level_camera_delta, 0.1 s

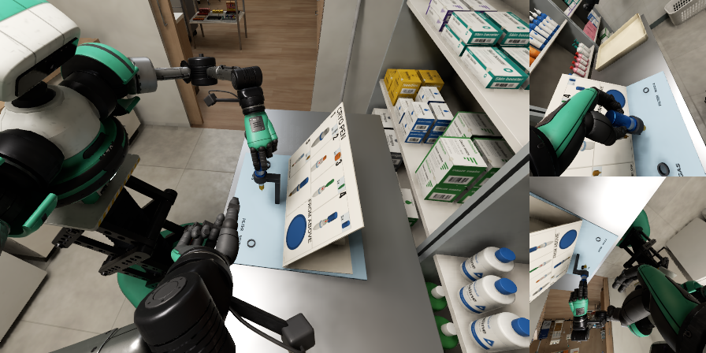R -69 340 206, 13 16 98, -43 90 -9, 34, tips 15 22 124, 24 71 125, 6 71 125, -10 40 66, -22 39 60. L -33 504 477, 8 100 0, -21 2 98, 20, tips 14 -29 125, 23 -64 125, 6 -64 126, -10 -43 56, -22 -42 51. Base. Camera 704, -3 77 64, 100 3 0

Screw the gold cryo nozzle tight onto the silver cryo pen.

R500500500500500500501t500500500i500500500m500499500r500500500l500501500 L500501500500500500485t503469488i498518494m500515494r500500500l500500500 B500500500
